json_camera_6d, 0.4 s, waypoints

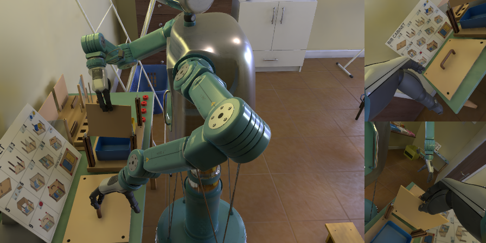R -256 -50 1073, 12 84 53, 7 53 -85, 0, tips 14 40 125, 23 54 125, 6 53 125. L -186 242 885, 1 82 57, 97 12 -19, 96, tips 15 12 123, 21 -106 124, 4 -106 125. Base. Camera 1597, -1 -82 -57
{"right": {"position": [-0.256, -0.050, 1.073], "rotation": [0.990, -0.144, -0.004, 0.073, 0.527, -0.847], "gripper": 0.000, "thumb": [0.014, 0.040, 0.125], "index": [0.023, 0.054, 0.125], "middle": [0.006, 0.053, 0.125]}, "left": {"position": [-0.186, 0.242, 0.885], "rotation": [0.222, -0.553, 0.803, 0.975, 0.120, -0.187], "gripper": 0.096, "thumb": [0.015, 0.012, 0.123], "index": [0.021, -0.106, 0.124], "middle": [0.004, -0.106, 0.125]}, "base": [0.000, 0.000, 0.000]}

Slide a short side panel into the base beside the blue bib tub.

{"right": {"position": [-0.270, -0.046, 1.077], "rotation": [0.981, -0.191, -0.035, 0.071, 0.524, -0.849], "gripper": 0.000, "thumb": [0.015, 0.061, 0.116], "index": [0.021, 0.044, 0.120], "middle": [0.006, 0.043, 0.120]}, "left": {"position": [-0.186, 0.242, 0.885], "rotation": [0.222, -0.553, 0.803, 0.975, 0.120, -0.187], "gripper": 0.096, "thumb": [0.015, 0.012, 0.123], "index": [0.021, -0.106, 0.124], "middle": [0.004, -0.106, 0.125]}, "base": [0.000, 0.000, 0.000]}
